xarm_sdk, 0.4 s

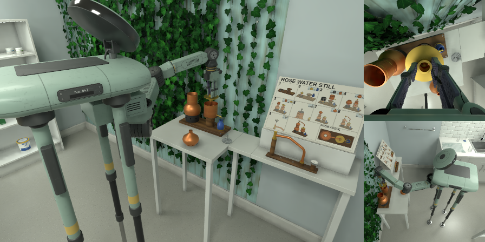R 813 162 247, 6 0 -100, -1 -100 0, 32. Base. Camera -147 -845 724, 53 73 -44, 81 -59 -2
arm.set_servo_cartesian([813.1, 162.0, 247.1, -179.8, -3.2, -0.5])
arm.set_gripper_position(228)
base.move(0.0, 0.0, 0.0)

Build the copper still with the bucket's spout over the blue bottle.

arm.set_servo_cartesian([812.8, 162.6, 224.2, -179.9, -3.5, -0.7])
arm.set_gripper_position(172)
base.move(-0.2, 0.0, 0.0)
